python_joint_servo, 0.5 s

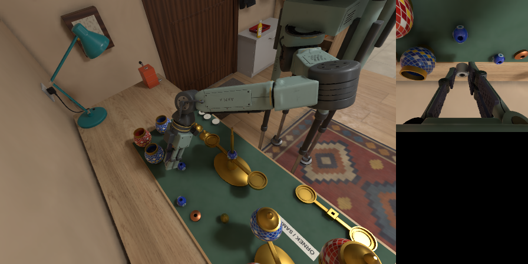R joints -44 109 98 107 105 61 112, 840 -81 105, 55 -3 -84, 5 100 0, 26. Torso joints 612. Base. Camera 926 312 664, -34 -57 -75, -76 63 -14
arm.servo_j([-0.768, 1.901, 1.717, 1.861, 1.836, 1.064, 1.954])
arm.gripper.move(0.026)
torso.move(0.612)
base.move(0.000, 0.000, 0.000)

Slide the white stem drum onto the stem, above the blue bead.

arm.servo_j([-1.002, 1.892, 1.379, 2.012, 1.695, 1.294, 2.083])
arm.gripper.move(0.019)
